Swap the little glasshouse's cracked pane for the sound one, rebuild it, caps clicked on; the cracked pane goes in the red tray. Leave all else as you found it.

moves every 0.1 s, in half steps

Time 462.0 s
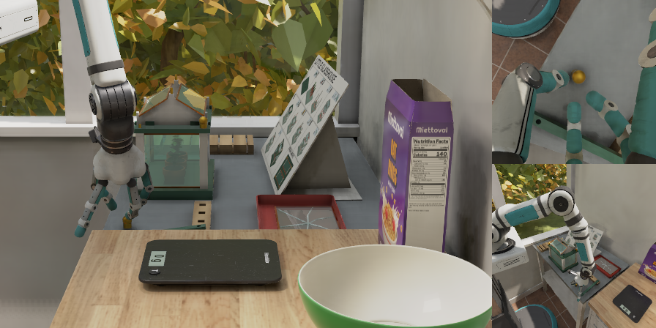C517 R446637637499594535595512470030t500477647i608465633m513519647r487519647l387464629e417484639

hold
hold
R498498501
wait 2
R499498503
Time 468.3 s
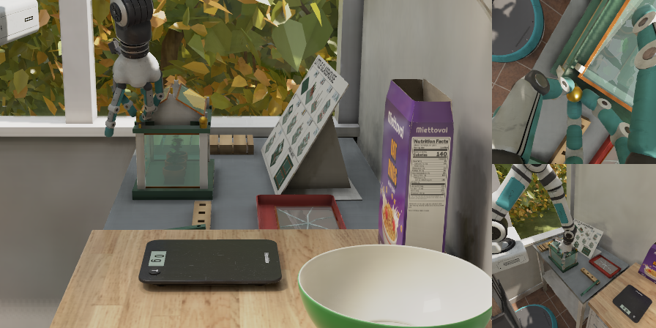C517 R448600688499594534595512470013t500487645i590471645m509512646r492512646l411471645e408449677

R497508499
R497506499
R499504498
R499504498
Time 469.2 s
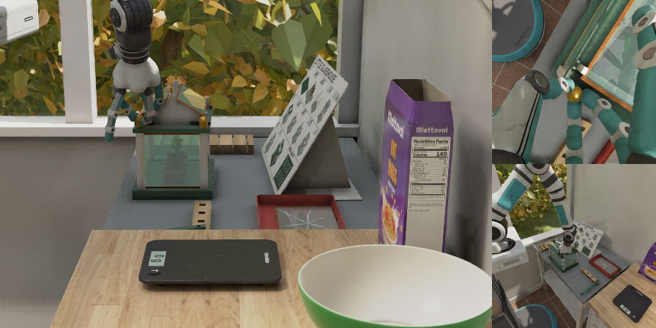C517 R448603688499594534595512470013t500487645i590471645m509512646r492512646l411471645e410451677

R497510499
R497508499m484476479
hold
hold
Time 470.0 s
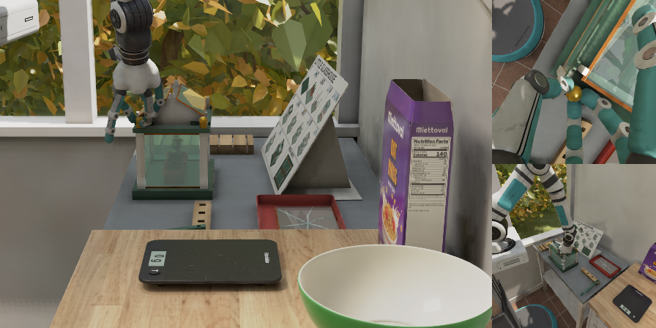C517 R448604688499594534595512470012t500486646i590471645m509511646r492512645l411471645e410451677

hold
hold
hold
R499500498t500514491m491488491r507489492
R499504498t500501500m500499500r500499500
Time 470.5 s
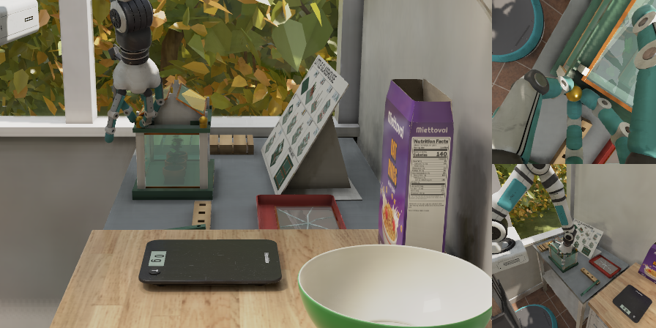C517 R448604688499594534595512470013t500485646i590471645m509511646r492512645l411471645e410451677

Rt500499500m500501500r500501500
R497500499m500501500r500501500
Rt500500499m500501499r500501499
Rt500499499i501500499r499501499l498500499
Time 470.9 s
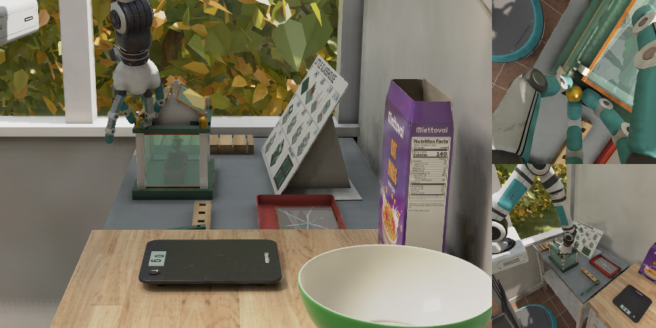C517 R448604688499594534595512470017t500483646i590471645m510513646r491513645l411471645e411451676

Rt500495500i503499499m503504500r497504500l497499499
Rt500492500i512496493m505507500r495507501l487496493
R498488497t500494500i515495491m504506500r496505501l484495491
R498476492t500497500i516495489r497503501l485495490
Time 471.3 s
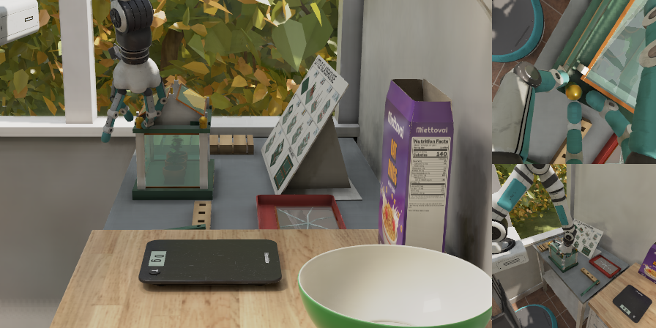C517 R449603688499594534595512470031t500476646i601467639m514518646r487519646l397467638e410451677

R499460482500502500500i512496491m500502501l488496491
R501452471498506501500i508497493l493497493
R509466453497516502500i505498496l495498495
R518486437497526502500
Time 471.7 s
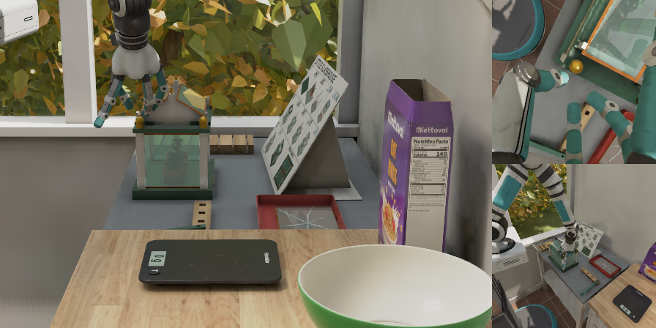C517 R450595680502594533591512461032t500476646i611464631m514520647r486519646l391464632e404446675

R524496427494530501500i503499497l496499496
R523502423494532501500i502500498l496499496
R524508424494534501500i501500499l496499496
R522512428492536502500l496499496
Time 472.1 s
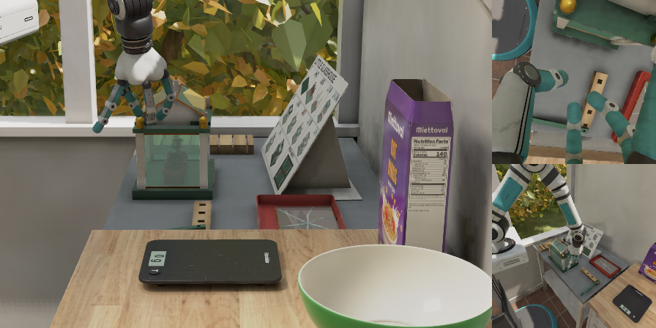C517 R456596663508596527578511439032t500476646i613463629m514520647r486519646l391464633e404448668

R521518431492536502500l496499496
R520526434492534502500l496499496
R520532436494534501500
R519536439494534501500
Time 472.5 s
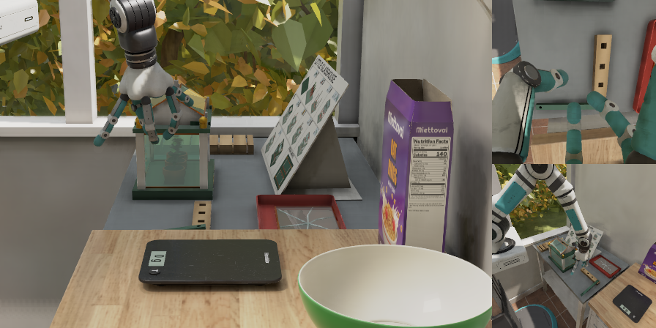C517 R461603648512597520559509420032t500476646i613463629m514520647r486519646l391465633e407453662

R518544442492534502500
R517550443492534502500
R516554446492534502500
R515556448492534502500
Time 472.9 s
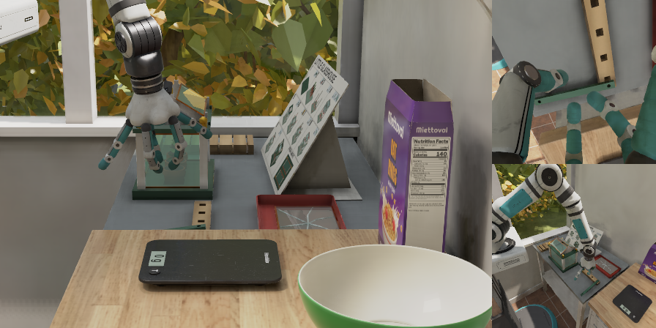C517 R466615635514598512535506407032t500476646i613463629m514520647r486519646l391465633e413463655

R516558450494534501500
R516558450494534501500
R515558448491534501500
R515558451491532501500
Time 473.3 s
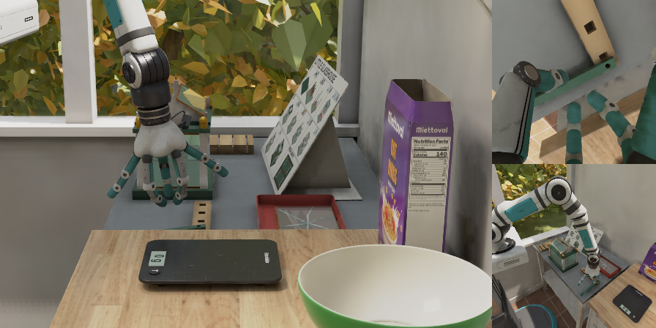C517 R470628623514599503510502400032t500476646i613463629m514520647r486519646l391465633e419475649

R509554469496522500500
R503544486497510499500
R500524496497504499500
hold
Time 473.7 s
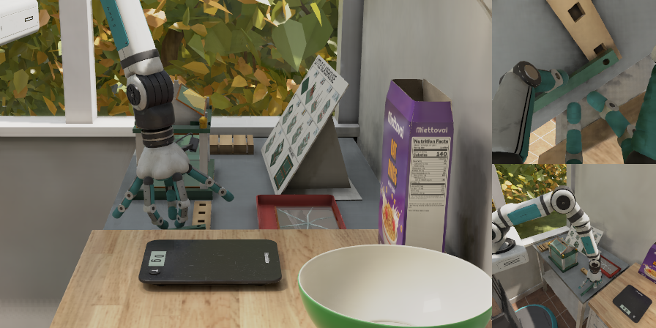C517 R471636620514599500501500400032t500476646i613463629m514520647r486519646l391465633e422484646

hold
hold
hold
R498500501
R498508501
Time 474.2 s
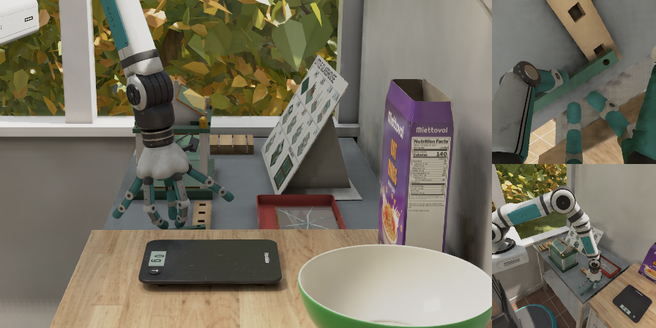C517 R471637620514599500502500400032t500476646i613463629m514520647r486519646l391465633e422484646

R499520498500498500500
R499528498
R500526500
R498518501
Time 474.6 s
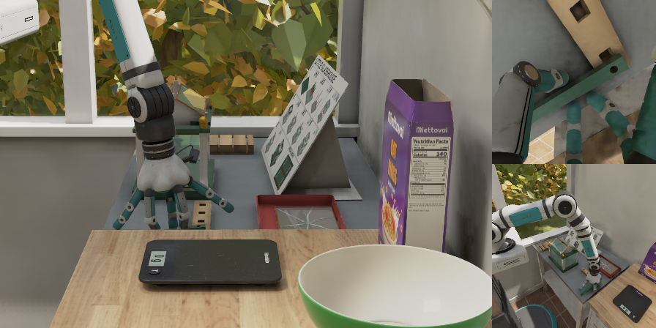C517 R471642620514599500502500400032t500476646i613463629m514520647r486519646l391465633e423489645

hold
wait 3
Rm499498500r501499501
Rt500504501m497495500r502497501
Rr503496500
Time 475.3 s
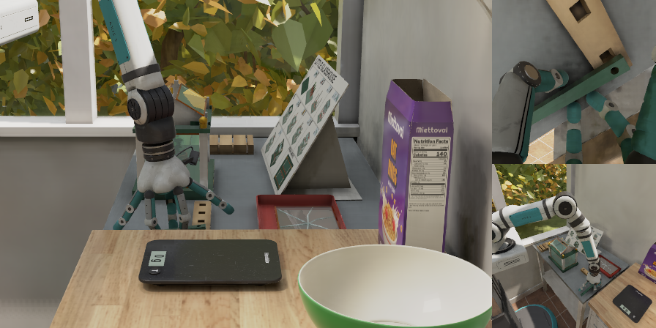C517 R471643620514599500502500400030t500477646i613463629m513519647r487519647l391465633e424490645

Rt500504500m497495499r504495499
Rt500506499m496495499r504495499
Rt500506500m497495500r503496500
Rt500505500m497496500r503496500
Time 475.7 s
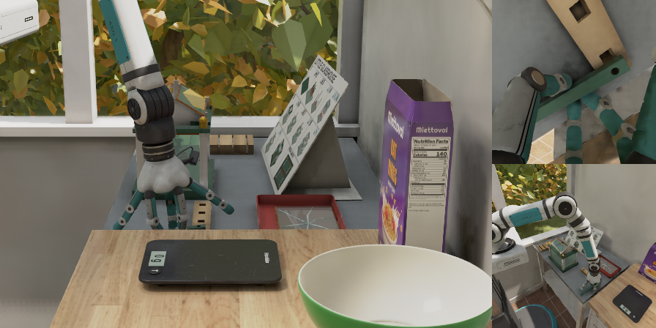C517 R471643620514599500502500400017t500483647i613463629m509513647r491513647l391465633e424490645

Rt500499500m500499500r503496500
Rt500503498m498498498r501498498l497499497
Rt500507496i497501503m497495497r502496497l498499498
Rt500511495i494502505m496494496r503495496l502500502
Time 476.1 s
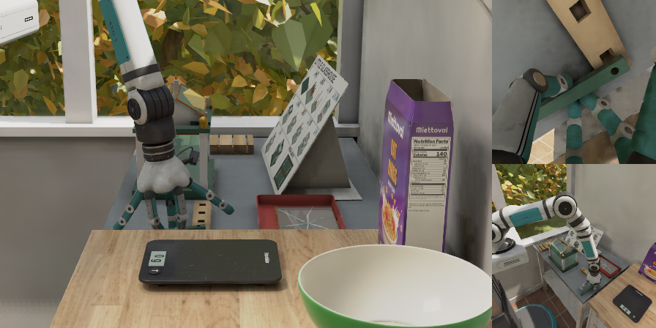C517 R471643620514599500502500400014t500484647i612464630m508512646r492512646l391465633e424490645

Rt500510495m497494496r503494496l505501504
Ri494502505m497493496l506502505
Ri494502505l506502504
Ri494502505l505502504
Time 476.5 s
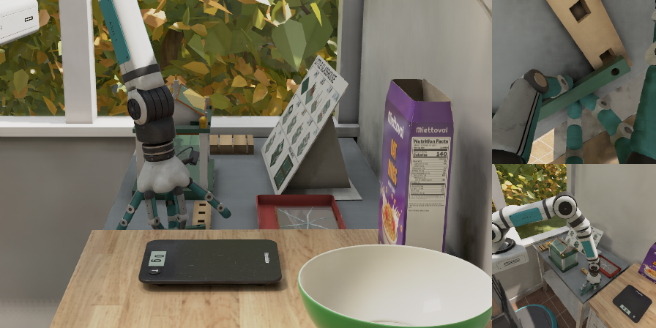C517 R471643620514599500502500400013t500484646i605466636m508512646r492512646l398467638e424490645

Ri494502504m498493497
Ri494502504l505502503
R498496501i493502504l502501501
R497478502i493502504
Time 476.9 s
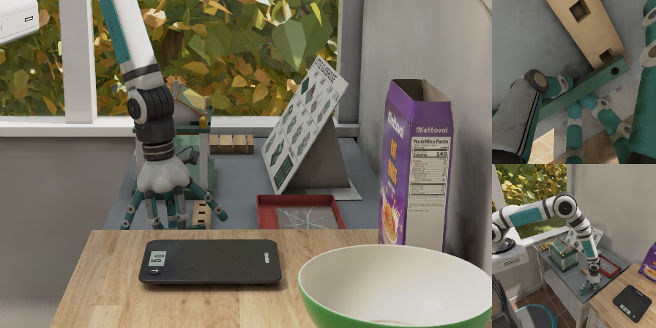C517 R471642620514599500502500400013t500484646i597468641m508512646r492512646l402468641e424490645

R497460507501496502500i494502504r502493497l503501501
R497446523501488502500i494502503l504501503
R497442544498478501500l505502503
R496436559498470501500i498501501l504501502
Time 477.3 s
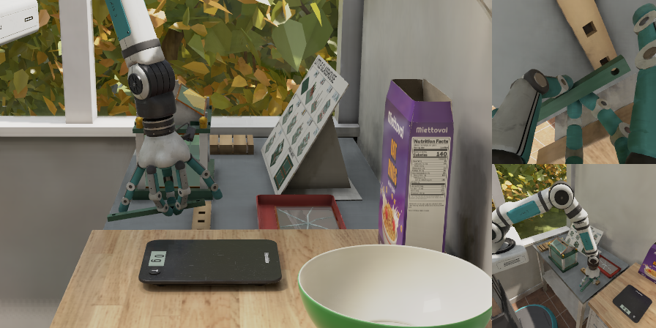C517 R471631626513599501515499401013t500484646i590471645m508512646r492512646l406469643e422480649

R495430569498466504500i498501501l499500499
R496428570498466504500l501500500
R494430571499466503500m498493497l502501501
R494430571499464503500
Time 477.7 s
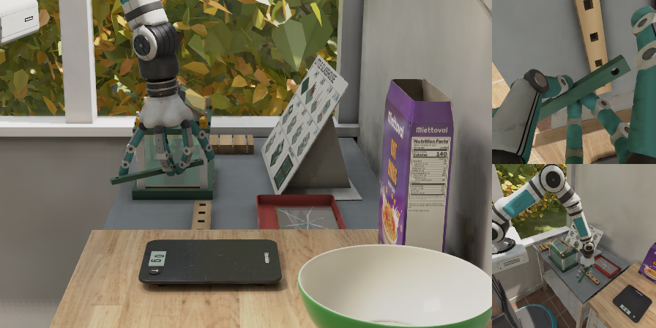C517 R470615642511599503541498409013t500484646i589471645m508512646r492512646l408470644e418466660

R496430570497464502500
R496430570497464502500
R496430570499464503500
R495430569500464504500
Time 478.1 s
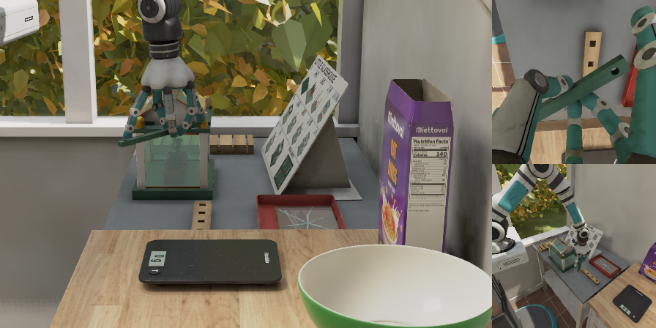C517 R470601656509600503562497421013t500484646i589471645m508512646r492512646l409471645e411453672

R495432569499464503500
R495436573499466503500m499492496r501493496l501500500
R496440575498466504500
R495448576498464504500
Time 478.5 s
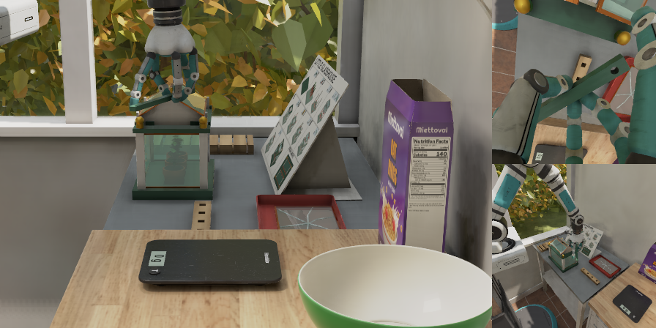C517 R469586675505600502583497444013t500484647i589471645m508511646r492511646l410471645e403444682

R494458579499464503500m499493497r501493497l501500500
R494466583499466503500
R495474588499464503500
R494482590498464501500
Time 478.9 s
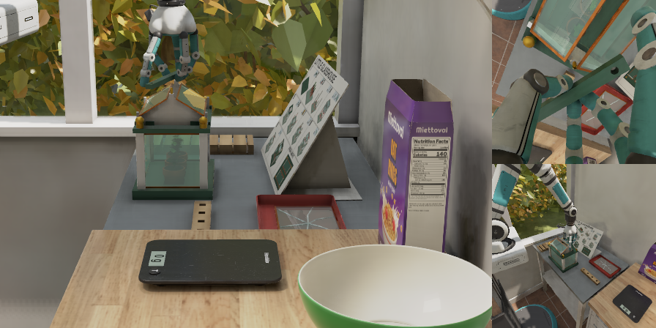C517 R468579694503600502595498469013t500484647i589471645m508511646r492512646l411471645e398441691

R495490592498466501500
R493494593499466503500
R494498590498466504500
R494498574499472503500
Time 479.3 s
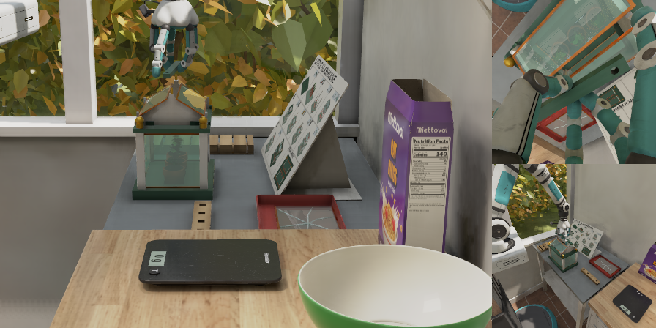C517 R467578715500600500600499495013t500484647i589471645m508511646r492512646l411471645e398441700

R496498554501480502500
R497498525500490500500
hold
hold
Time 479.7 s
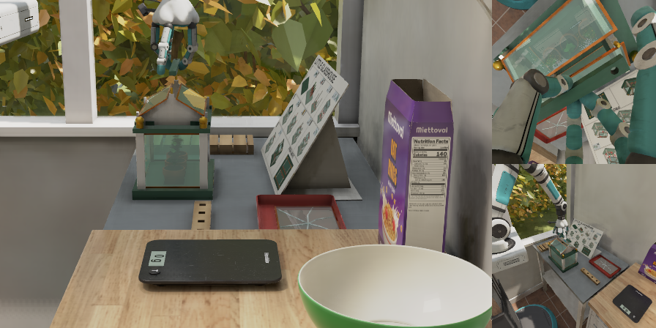C517 R467578720500600499600500502013t500484647i589471645m508511646r492512646l411471645e398442703

R496498498503500501500
Rr500493498
R497504507500500500500
R492516521496500500500
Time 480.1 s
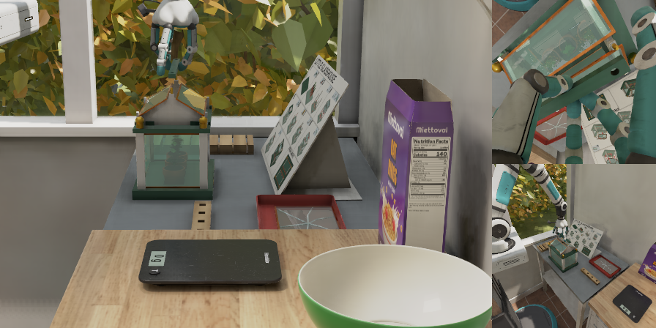C517 R466579722500600500600500502013t500484647i589471645m508511646r492511647l411471645e399442703

R492524526
R495522515497500499500
R495518503
R495514499
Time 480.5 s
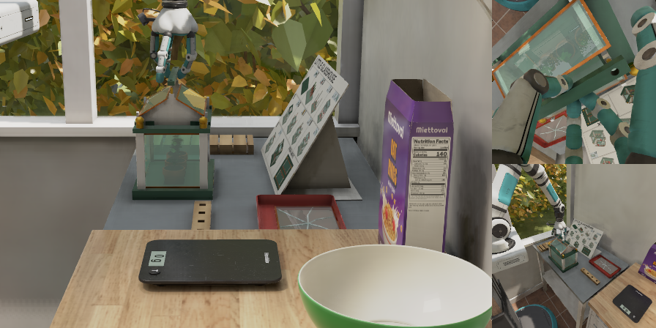C517 R465585725500600497600500502013t500484647i589471645m508511646r492511647l411471645e402444706

R498510497
R499504494
R499502494502500499500
R497500495504500500500t500510495m500492497r500493497
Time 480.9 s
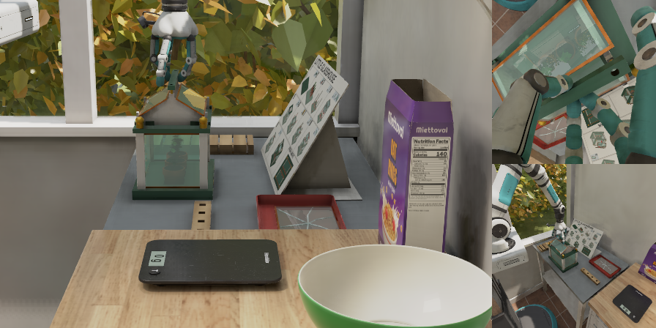C517 R466586724500600498600500502013t500484647i589471645m508511646r492511647l411471645e403445706

R498500497504500500500
R498500497504500500500
R496502498504500500500
R498500497504500500500
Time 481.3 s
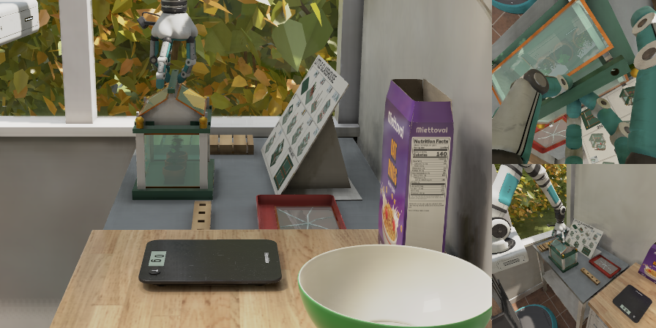C517 R466587724500600501600500502013t500484647i589471645m508511646r492511647l411471645e403445705

R498500497
hold
hold
hold
R497500499
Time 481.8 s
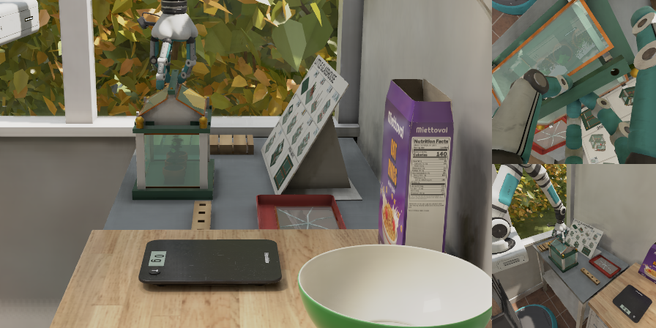C517 R466587724500600503600500502013t500484647i589471645m508511646r492511647l411471645e403445705

R497502499
hold
hold
R498498497
hold
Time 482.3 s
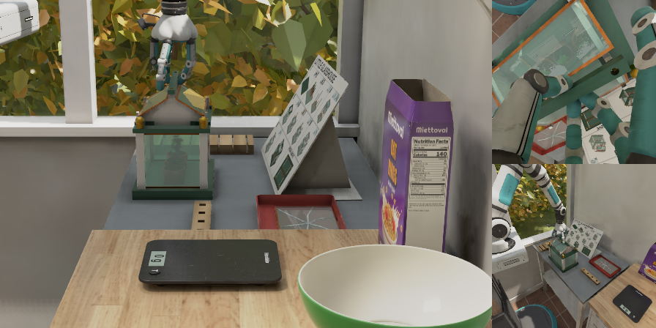C517 R466587724500600503600500502013t500484647i589471645m508511646r492511647l411471645e403445705

hold
hold
R497502499
R497504499497498499500
R498504501496498500500
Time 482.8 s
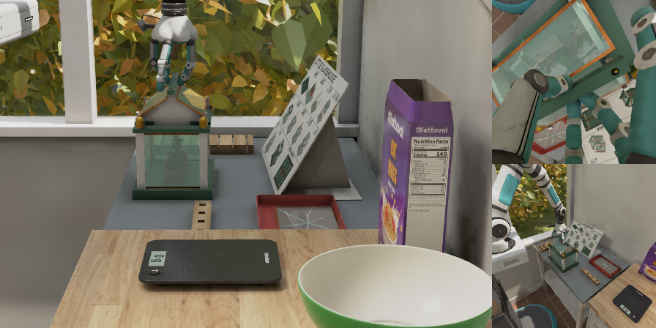C517 R466588724500600501600500502013t500484647i589471645m508511646r492511646l411471645e404446706

R498504501496500500500
R499502498497500499500
Rm501493497
hold
hold
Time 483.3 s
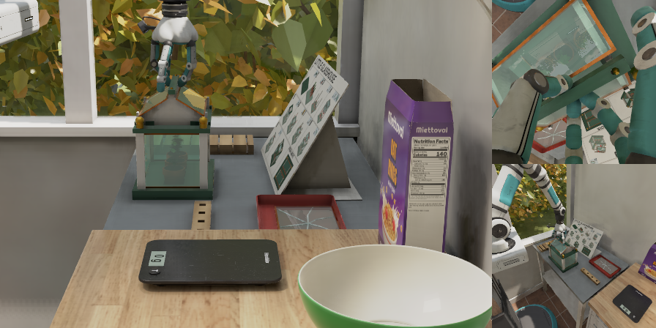C517 R466589724500600499600500502013t500484647i589471645m509511646r492511646l411471645e405447706

hold
Rt500508496m500495498r500495497
R496500498t500503498m500498499r500498499
Rt500499500m500501500r500501500
Rm501501500r499501500
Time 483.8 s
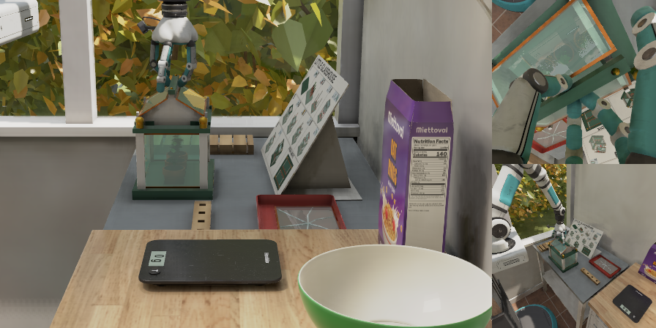C517 R466589724500600499600500502015t500483647i589471645m508512646r492512646l411471645e405447706

Rt500499500
Rt500499500m502501500r498501500
Rt500497500m503502500r497502500
R499494498t500493500i508497496m505506500r495506500l492497496
R499472498t500491500i513496492m506508500r494508500l487496493
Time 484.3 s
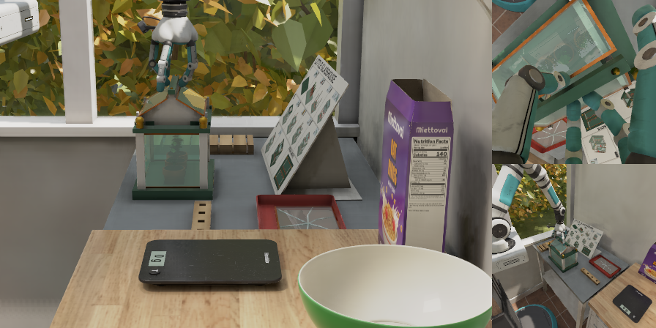C517 R466588724500600499600500502025t500478647i592470644m512516646r488516646l408470643e405446706

R493446497t500490499i518494488m507510500r493510500l487496492
R474428488t500489499i515495489m507510500r493510500l487496491
R457420479t500489500i511496492m507510501r493510501l489496491
R440424471t500488500i507498494m507510500r493510500l490497492
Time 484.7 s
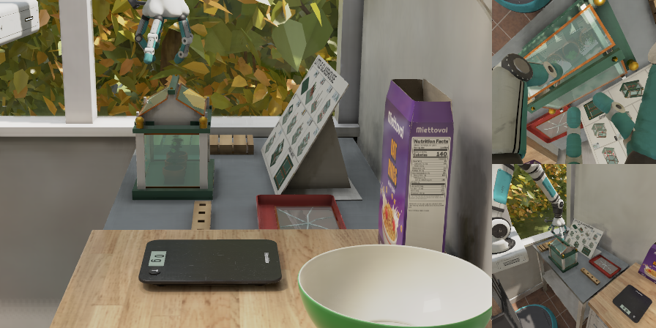C517 R459572722500600500600500502052t500465646i610464632m520527647r480527646l393465633e392438703

R431434467t500490500m506509500r494509500l494498495
R440448471t500494500
R457464479501502502500i502499498r497504500l498499499
R478482490i502499498m501502500
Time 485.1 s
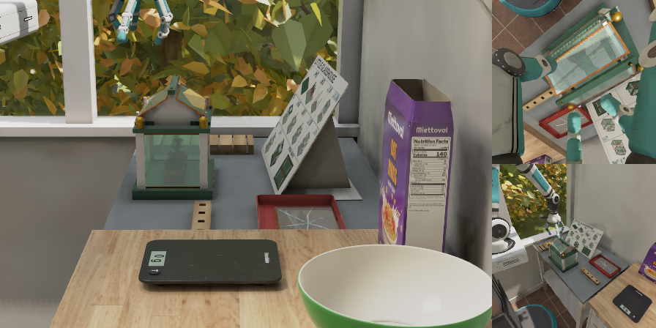C517 R448563716500600500600500502069t500457646i609465633m525534646r475534646l387463629e376432697

hold
Ri504499496
Ri504499496
R498498497
Ri502499498
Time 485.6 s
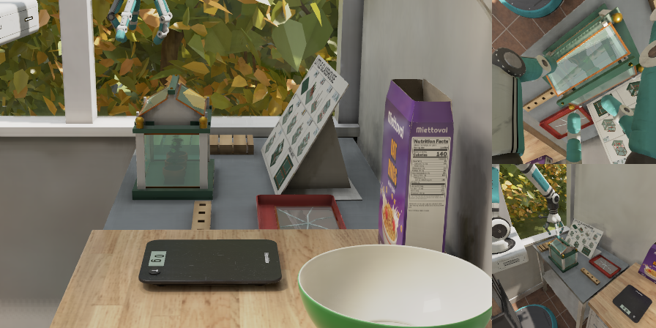C517 R448562716500600500600500502070t500457646i609465633m525535646r475535646l387463629e375431697

R497496495
hold
R498498497i504499496
hold
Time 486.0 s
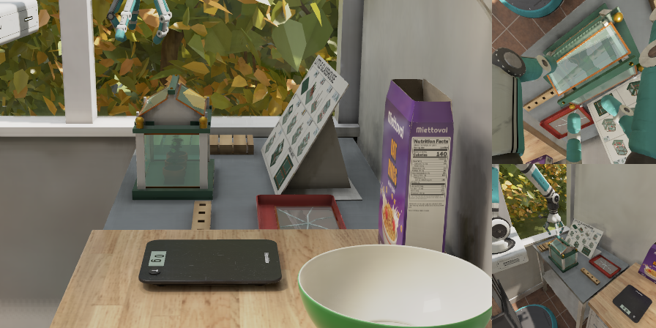C517 R448562716500600500600500502070t500457646i608465633m525535646r475535646l387463629e375431697

hold
Ri502499498
hold
hold
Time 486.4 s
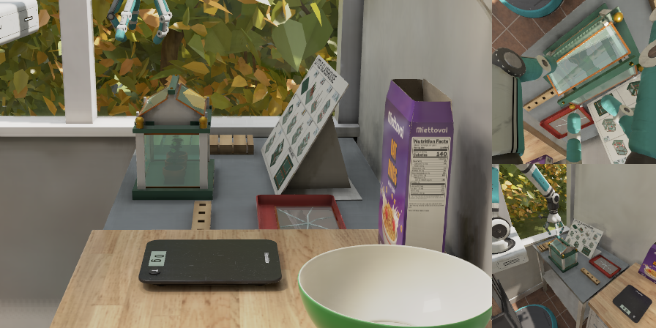C517 R448562716500600500600500502070t500457646i608465633m525535646r475535646l387463629e375431697

Ri504499496
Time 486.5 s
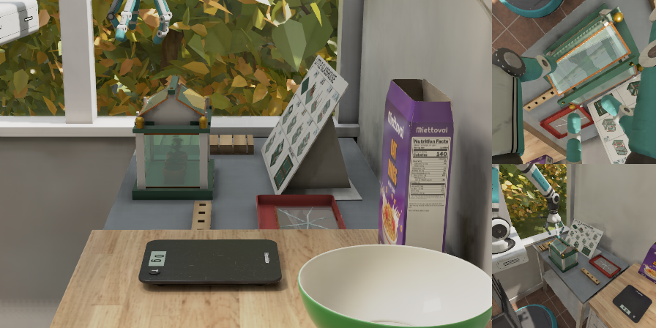C517 R448562716500600500600500502070t500457646i608465633m525535646r475535646l387463629e375431697

done
